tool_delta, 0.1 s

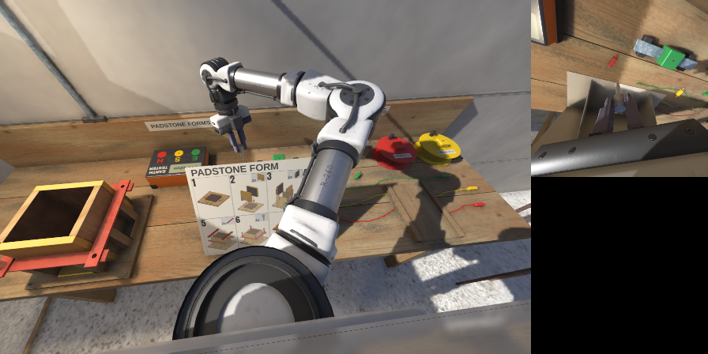R -85 450 466, 20 95 -25, 79 -1 62, 19. Base. Camera 647, 0 80 60, 100 0 0

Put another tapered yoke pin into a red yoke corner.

R521436487511500530481
